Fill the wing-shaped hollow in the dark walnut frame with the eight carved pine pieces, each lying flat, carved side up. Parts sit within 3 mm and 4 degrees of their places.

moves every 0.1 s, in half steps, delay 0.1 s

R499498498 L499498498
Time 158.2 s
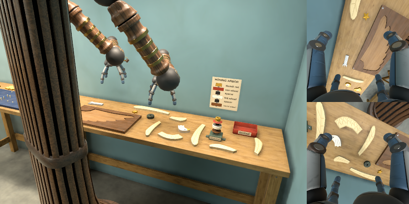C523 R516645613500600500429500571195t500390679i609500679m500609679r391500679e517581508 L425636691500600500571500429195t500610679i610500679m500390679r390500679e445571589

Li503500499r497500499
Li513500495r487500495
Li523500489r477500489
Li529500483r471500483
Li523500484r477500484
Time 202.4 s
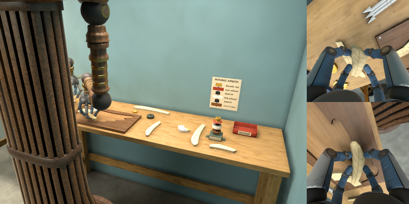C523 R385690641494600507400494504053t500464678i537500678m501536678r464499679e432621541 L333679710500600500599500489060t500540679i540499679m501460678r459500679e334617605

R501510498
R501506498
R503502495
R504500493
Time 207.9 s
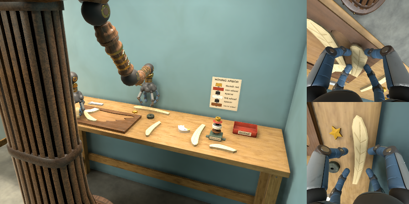C523 R493686688500600499593500537088t500446678i554500679m500554679r446500679e467601588 L358688649495599513451509413060t500540679i540499679m501460678r459500679e297616557

R501498498
hold
R499498498500500500500
hold
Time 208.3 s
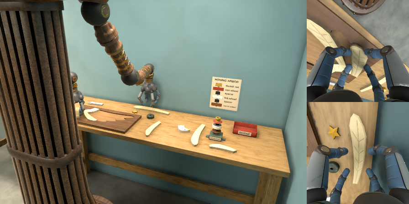C523 R493686689500600500593500536088t500446678i554500679m500554679r446500679e466601588 L358688649496599513451509413060t500540679i540499679m501460678r459500679e297616557

hold
hold
R498496499 L498500499
hold
hold
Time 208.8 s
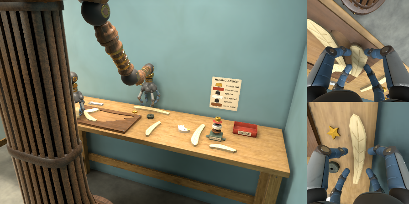C523 R493685689500600500593500536088t500446678i554500679m500554679r446500679e466601588 L358688649495599513451509413060t500540679i540499679m501460678r459500679e297616557

hold
R500512500 L500502500
R503526503 L501506502
R503536503 L500510500
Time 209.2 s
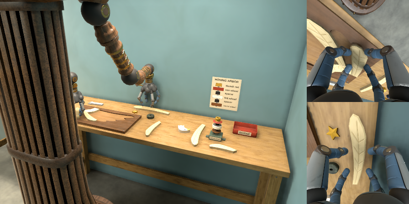C523 R493687689500600500593500536088t500446678i554500679m500554679r446500679e466601589 L358689649495599513451509413060t500540679i540499679m501460678r459500679e297616557

R503540503 L500510500501500498500
R500536500 L499508498
R499524498502502499500t500502500i497500500m500497500r503500500 L497506497
R499512498t500507500i492501500m500491500r509500500 L499504496
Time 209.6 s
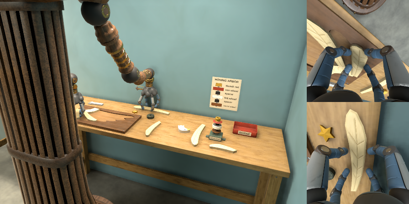C523 R493696690500600500593500536088t500446678i553500679m500554679r446500679e467599592 L358691649496599513451510413060t500540679i540499679m501460678r459500679e297616557

Rt500511500i488500500m500488500r512500500 L500502494
Rt500511501i488500500m500488500r512500500 L502500491
Rt500499500i499500499m500499499r501500499
Rt500500498i496498497m500498498r502500498 L501500496496502499500
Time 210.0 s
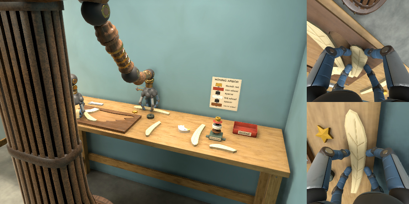C523 R493697690500600500593500536068t500455680i545501680m500543679r457499679e467598593 L358692648496599513451510413060t500540679i540499679m501460678r459500679e297616556

Rt500503497i492498496m499495497r504501497 L499502498491502498500
Ri493498497 L499502502489500497500
Rt500505499i492498498m500495499r505501499 L499502502489500497500
L499500502489500499500
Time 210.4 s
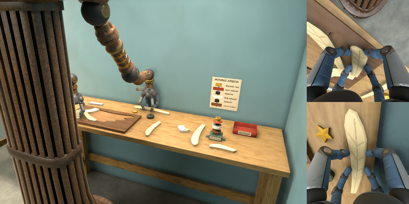C523 R493697690500600500593500535068t500454678i545501678m500541677r458499677e467598593 L358692649498600507451505413060t500540679i539499679m501460678r458500679e298617558

L499500502489500499500
Ri493497498m499496499 L498502501491498498500
L498504499t500496499i498504499m497503499r507499498
L498502501498498501500t500499500i499501500m499501500r502499500
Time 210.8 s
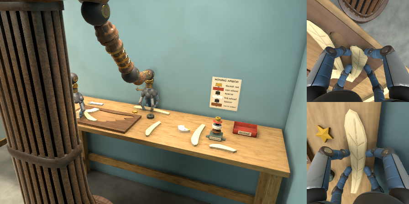C523 R493697690500600500593500535067t500454678i544501678m501541678r458499678e467599592 L358693649500600500451500413060t500540679i540499679m501460678r458500679e302618560

Lt500501500i501500500m500499500r499500500
L499498498t500501500i501500500m499498500
Ri493496498r504502499 Lt500502500i502501500m499498500r498500500
Lt500502500i503501500m499497500r498500500
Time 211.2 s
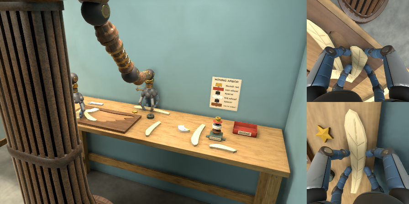C523 R493697690500600500593500535067t500454678i544501678m501541678r458499678e467599592 L358693649499600499452499412064t500542679i541498679m502459679r457500679e302618561

Lt500504500i506501500m499495500r495500500
hold
Lt500503500r498500500
Ri493495498 Li502501500
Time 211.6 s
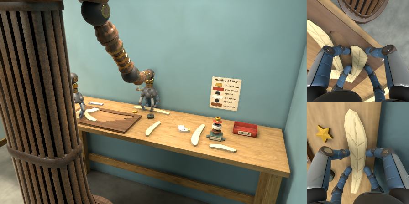C523 R493697690500600500593500535067t500454678i544501678m501541678r458499678e467599592 L358693649499600499452499412072t500546679i546499679m501454679r453500679e302618561

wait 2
R499492498 L499494498
R499482498 L499486498t500502500i501500500m499498500r499500500
R499462496501498502500 L495472503500502500500
R497444495501494502500e509506487 L487458512500506500500t500501500i501500500
